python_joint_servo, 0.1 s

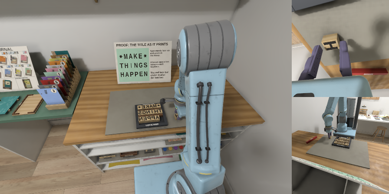R joints -13 23 -27 132 14 34 50, 421 -55 46, 1 1 -100, 100 0 1, 37. Torso joints 432. Camera 20 175 620, 68 -8 -72, -12 -99 0
arm.servo_j([-0.233, 0.404, -0.468, 2.298, 0.240, 0.588, 0.869])
arm.gripper.move(0.037)
torso.move(0.432)

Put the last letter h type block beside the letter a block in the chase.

arm.servo_j([-0.222, 0.414, -0.456, 2.309, 0.261, 0.564, 0.861])
